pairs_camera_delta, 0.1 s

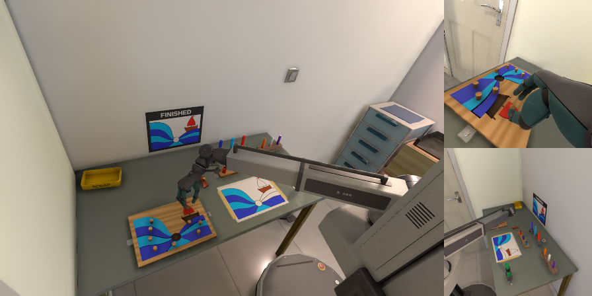R -143 235 947, -3 96 28, -76 16 -62, 31, tips 15 26 122, 23 73 123, 6 70 123, -8 31 75, -18 31 66. Base. Camera 851, 14 -77 -62

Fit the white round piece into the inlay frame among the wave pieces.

position x=+14 y=-30 z=+1 rotation rx=-0.2 ry=+1.6 rz=+1.2 grip=+1 thumb thumb_x=+0 thumb_y=-1 thumb_z=+0 index index_x=+0 index_y=-1 index_z=+0 middle middle_x=+0 middle_y=+0 middle_z=+0 ring ring_x=-1 ring_y=+1 ring_z=+2 little little_x=+0 little_y=+1 little_z=+2 | base forward=+0 left=+0 turn_left=+0.0
